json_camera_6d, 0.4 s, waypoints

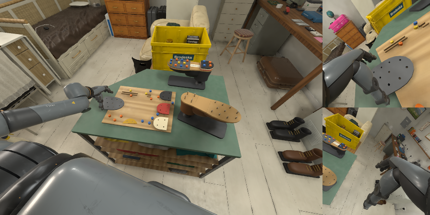R 477 -132 205, 0 61 79, 36 -74 57, 96, tips 17 -13 122, 29 106 123, 6 107 125, -18 107 121. L -341 -49 775, 7 55 83, -14 83 -53, 96, tips 17 19 118, 30 -110 122, 6 -113 121, -19 -113 117. Base. Head 21 53. Camera 1365, 0 -61 -79
{"right": {"position": [0.477, -0.132, 0.205], "rotation": [-0.933, -0.287, 0.219, 0.361, -0.741, 0.567], "gripper": 0.096, "thumb": [0.017, -0.013, 0.122], "index": [0.029, 0.106, 0.123], "middle": [0.006, 0.107, 0.125], "ring": [-0.018, 0.107, 0.121]}, "left": {"position": [-0.341, -0.049, 0.775], "rotation": [0.988, 0.074, -0.135, -0.135, 0.834, -0.534], "gripper": 0.096, "thumb": [0.017, 0.019, 0.118], "index": [0.030, -0.110, 0.122], "middle": [0.006, -0.113, 0.121], "ring": [-0.019, -0.113, 0.117]}, "base": [0.000, 0.000, 0.000], "head": [0.369, 0.918]}

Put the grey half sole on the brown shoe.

{"right": {"position": [0.477, -0.132, 0.205], "rotation": [-0.933, -0.287, 0.219, 0.361, -0.741, 0.567], "gripper": 0.096, "thumb": [0.017, -0.013, 0.122], "index": [0.029, 0.106, 0.124], "middle": [0.006, 0.107, 0.125], "ring": [-0.018, 0.107, 0.121]}, "left": {"position": [-0.341, -0.034, 0.798], "rotation": [0.988, 0.074, -0.134, -0.135, 0.834, -0.535], "gripper": 0.096, "thumb": [0.017, 0.019, 0.118], "index": [0.030, -0.114, 0.119], "middle": [0.006, -0.113, 0.121], "ring": [-0.019, -0.114, 0.118]}, "base": [0.000, 0.000, 0.000], "head": [0.368, 0.918]}
